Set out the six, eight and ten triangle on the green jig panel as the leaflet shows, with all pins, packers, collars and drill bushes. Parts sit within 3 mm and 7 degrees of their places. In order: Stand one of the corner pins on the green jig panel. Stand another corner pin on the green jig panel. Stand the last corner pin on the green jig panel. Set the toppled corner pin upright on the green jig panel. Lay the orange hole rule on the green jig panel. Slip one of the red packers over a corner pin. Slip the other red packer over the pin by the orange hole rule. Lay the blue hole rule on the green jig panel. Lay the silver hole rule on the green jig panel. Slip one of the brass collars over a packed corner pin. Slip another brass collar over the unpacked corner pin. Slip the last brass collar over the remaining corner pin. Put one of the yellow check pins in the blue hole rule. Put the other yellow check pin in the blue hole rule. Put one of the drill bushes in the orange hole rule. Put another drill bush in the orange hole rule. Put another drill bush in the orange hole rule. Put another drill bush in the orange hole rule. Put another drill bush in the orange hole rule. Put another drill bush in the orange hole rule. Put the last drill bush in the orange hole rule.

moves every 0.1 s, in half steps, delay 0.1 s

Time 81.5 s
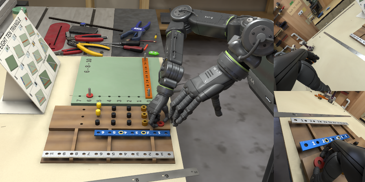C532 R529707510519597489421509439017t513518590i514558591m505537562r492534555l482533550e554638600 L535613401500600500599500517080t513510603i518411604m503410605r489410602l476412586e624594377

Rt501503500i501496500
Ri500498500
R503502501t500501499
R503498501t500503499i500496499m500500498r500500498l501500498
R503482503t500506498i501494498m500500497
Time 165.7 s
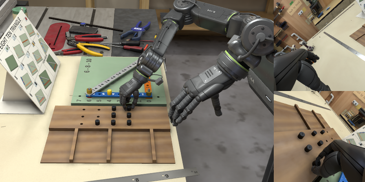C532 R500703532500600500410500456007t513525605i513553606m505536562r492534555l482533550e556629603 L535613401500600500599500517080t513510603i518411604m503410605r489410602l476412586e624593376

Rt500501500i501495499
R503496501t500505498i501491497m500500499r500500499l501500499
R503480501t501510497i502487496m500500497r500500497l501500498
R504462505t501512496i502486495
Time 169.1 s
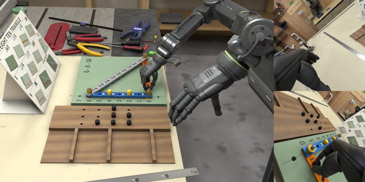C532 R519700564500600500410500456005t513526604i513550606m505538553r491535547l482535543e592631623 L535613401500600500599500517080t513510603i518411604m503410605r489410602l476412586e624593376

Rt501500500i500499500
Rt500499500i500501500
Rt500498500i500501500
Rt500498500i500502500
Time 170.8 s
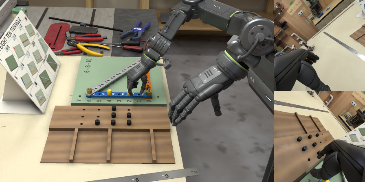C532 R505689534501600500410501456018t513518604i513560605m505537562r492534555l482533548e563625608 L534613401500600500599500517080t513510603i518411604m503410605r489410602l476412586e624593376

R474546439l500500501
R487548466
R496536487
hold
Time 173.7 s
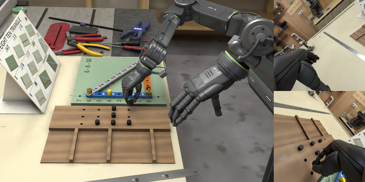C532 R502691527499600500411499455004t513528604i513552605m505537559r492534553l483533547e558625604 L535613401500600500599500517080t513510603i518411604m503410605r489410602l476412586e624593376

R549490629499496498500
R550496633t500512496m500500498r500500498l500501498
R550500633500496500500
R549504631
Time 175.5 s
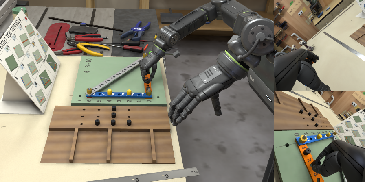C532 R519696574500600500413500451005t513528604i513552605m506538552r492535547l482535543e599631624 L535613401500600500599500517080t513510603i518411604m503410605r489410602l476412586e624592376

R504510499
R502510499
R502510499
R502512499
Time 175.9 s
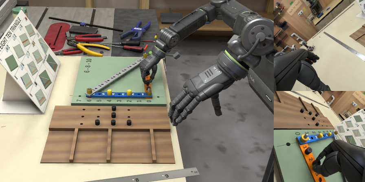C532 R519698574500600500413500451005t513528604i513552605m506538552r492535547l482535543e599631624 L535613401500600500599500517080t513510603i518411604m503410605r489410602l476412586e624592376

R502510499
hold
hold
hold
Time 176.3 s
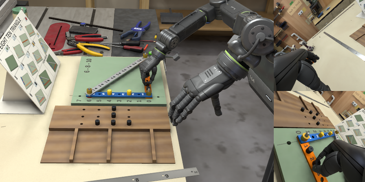C532 R519700574500600500413500451005t513528604i513552605m506538552r492535547l482535543e598631624 L535613401500600500599500517080t513510603i518411604m503410605r489410602l476412586e624592376

Rt501509497i502491497r500501500
Rt500503499i500497499
Rt500499500i500501500r500499500
Rt500499500r500499500
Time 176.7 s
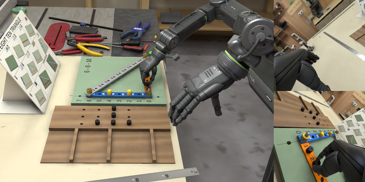C532 R519700574500600500413500451006t512527604i513553605m506538552r492536547l482535543e598631624 L535613401500600500599500517080t513510603i518411604m503410605r489410602l476412586e624592376

Rt500498500i500502500
R503496501t500501500i499500500
R503480501t500497500i500503500
R501462497t500494500i500506500m500500502r500499502l500499503
R496444482t500493500i500505500m500499506r500499505
R491438461m500500506r500499504l501498503
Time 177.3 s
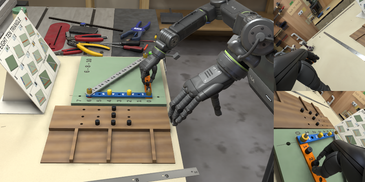C532 R519698574500600500413500451011t512523604i513557605m506538553r492535547l482535544e599631624 L534613401500600500599500517080t513510603i518411604m503410605r489410602l476412586e624592376

R481448430500502500500i500501500m500500505l501498503
R472466402m500500504r499501503
R466484383500502500500m500499503e389478469
R465492373500502500500m500499503r500501503l500500501e376472456 Le500496500
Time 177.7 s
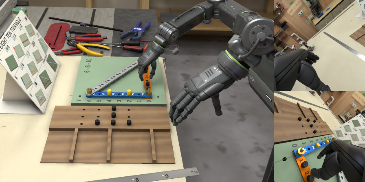C532 R516689565500600500413500451017t512519604i513560605m506537559r492534552l482532548e593630623 L535613401500600500599500517080t513510603i518411604m503410605r489410602l476412586e624592376

R466496370500504500500r500500502l500500501e372472443
R466498370e372474430
R466498370499504503500e380478423
R466500370l500501501
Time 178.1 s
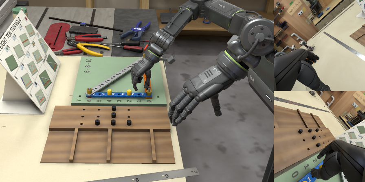C532 R510688544501600501412501453017t512518604i513560605m506536562r492534555l482532549e572626615 L534613401500600500599500517080t513510603i518411604m503410605r489410602l476412586e624592376

R464502371499504503500
R465504373
R470518388
R476532409
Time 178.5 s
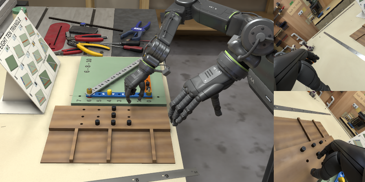C532 R504689523500600501411500455017t512518604i513560605m506536562r492534555l482533550e554624600 L535613401500600500599500517080t513510603i518411604m503410605r489410602l476412586e624593377

R486544439498502501500
R494548468e472524461
R499534490
R502518499
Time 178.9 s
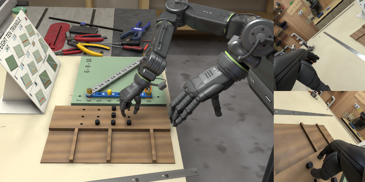C532 R500695510500600500410500455017t512518604i513560605m506536562r492534555l482533550e545627589 L535613400500600500599500517080t513510603i518411604m503410605r489410602l476412586e624593377

R503506501
hold
hold
hold
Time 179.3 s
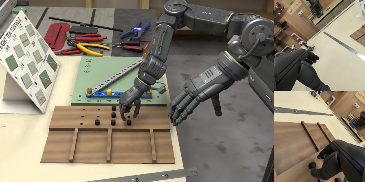C532 R500698510500600500410500455017t512518604i513560605m506536562r492534555l482533550e545628588 L535613401500600500599500517080t513510603i518411604m503410605r489410602l476412586e624592376

hold
R501498504
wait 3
R501510502
R501522502
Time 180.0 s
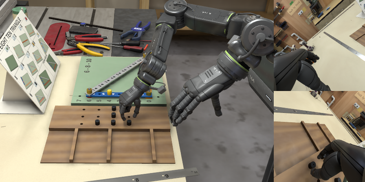C532 R500697510500600500410500455017t512518604i513560605m506536562r492534555l482533550e545628588 L535613401500600500599500517080t513510603i518411604m503410605r489410602l476412586e624592376

R503530501
R503528501t500503500i500497500
R503518501t500505500i500495500
Ri500495500
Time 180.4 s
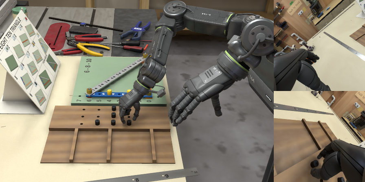C532 R500701510500600500410500456016t512519604i513560605m506536562r492534555l482533550e545630587 L535613401500600500599500517080t513510603i518411604m503410605r489410602l476412586e624592376

Rt500504500i500495500
Rt500504500i500495500
Rt500504500i500495500
Rt500504500
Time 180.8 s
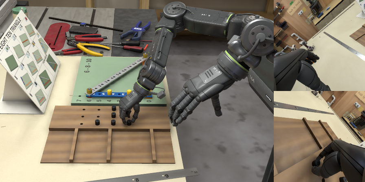C532 R500703510500600500410500456009t512524604i513554605m506536562r492534555l482533550e545631587 L535613401500600500599500517080t513510603i518411604m503410605r489410602l476412586e624592376

Rt500501500i500498500
R503496501t501504499i501494498
R503484501t501509497i502489496m500500498r500500498l500500498
R501466504t501512496i502486495m500500497l501500498
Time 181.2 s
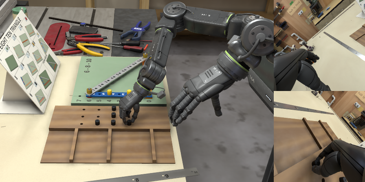C532 R500702510500600500410500456006t513526605i513552606m506536562r492534555l482533550e545631587 L535613401500600500599500517080t513510603i518411604m503410605r489410602l476412586e624592376

R505446515i502488496r500500498
R510434530500498500500t501512496i502488496m500500497r500500498l501501498
R516434554m500500497r500500498e535458550
R521444577500496500500r500500498l500500498e551466565
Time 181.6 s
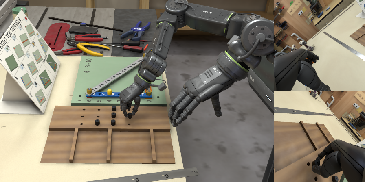C532 R500696512500600500410500455005t513526604i513551605m506536559r492534553l482533548e546627590 L535613401500600500599500517080t513510603i518411604m503410605r489410602l476412586e624592376

R527462601500496500500m500500497r500500498l500500498
R530476618500496500500
R534488630502496499500m500500497r500500498l500500498
R535494634502496499500
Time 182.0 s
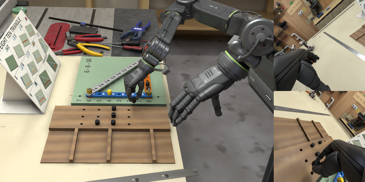C532 R504688526499600500411499454005t513527604i513551605m506537556r492534550l482534545e557623603 L535613401500600500599500517080t513510603i518411604m503410605r489410602l476412586e624592376

R535498634500496500500r500501498l500501498
R535500634499496498500m500501499r500501498
R535500634499496498500
R536500636502496499500
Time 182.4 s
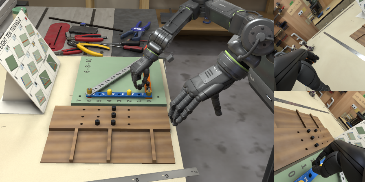C532 R510688551500600500413499451005t513527604i513551605m506537553r492535548l482535543e576626617 L535613401500600500599500517080t513510603i518411604m503410605r489410602l476412586e624592376

R535500634502496499500e616530534
R535504632502494499500e609532525
R530516618
R527532601500496500500
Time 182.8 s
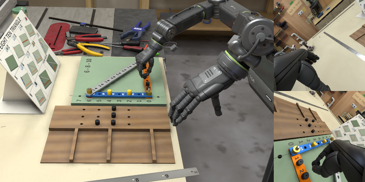C532 R515688570500600500414500449005t513527604i513551605m506538553r492535548l482535543e595631624 L535613401500600500599500517080t513510603i518411604m503410605r489410602l476412586e624592376

R518544568
R513546540
R506534517
hold
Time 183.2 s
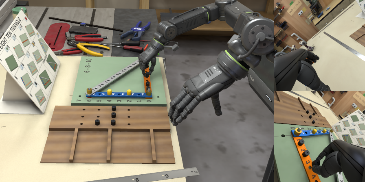C532 R518695584500600500415500448005t513527604i513551605m506538553r492535548l482535543e604633625 L535613401500600500599500517080t513510603i518411604m503410605r489410602l476412586e624592377

hold
hold
R504498499
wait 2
R502500499
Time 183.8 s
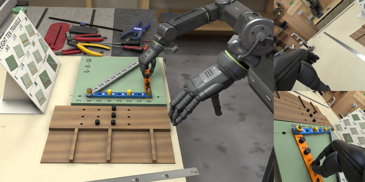C532 R519696584500600500415500448005t513527604i513551605m506538553r492535548l482535543e604633625 L535613401500600500599500517080t513510603i518411604m503410605r489410602l476412586e624592377

R502502499
R502506499
R502510499
R503512501
R503512501
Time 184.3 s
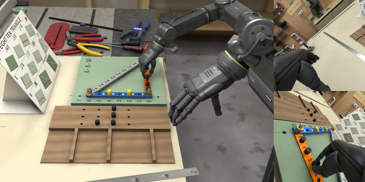C532 R519697584500600500415500448005t513527604i513551605m506538553r492535548l482535543e604633625 L535613401500600500599500517080t513510603i518411604m503410605r489410602l476412586e624592377

R502510499
R502508499
hold
hold
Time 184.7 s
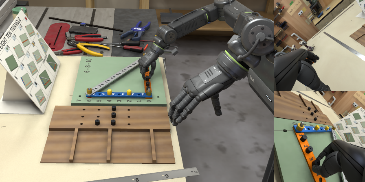C532 R519699584500600500415500448005t513527604i513551605m506538553r492535548l482535543e603633625 L535613401500600500599500517080t513510603i518411604m503410605r489410602l476412586e624592377

hold
hold
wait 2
R501500497
hold
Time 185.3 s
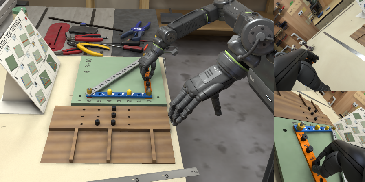C532 R519700584500600500415500448005t513527604i513551605m506538553r492535548l482535543e603633625 L535613401500600500599500517080t513510603i518411604m503410605r489410602l476412586e624592377

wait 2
Rt501509497i502491497r500501499
Rt500503499i500497499r500501500
Rt500499500i500501500r500499500
Rt500499500r500499500
Rt500498500i500502500
R502496499t500501500i499500500
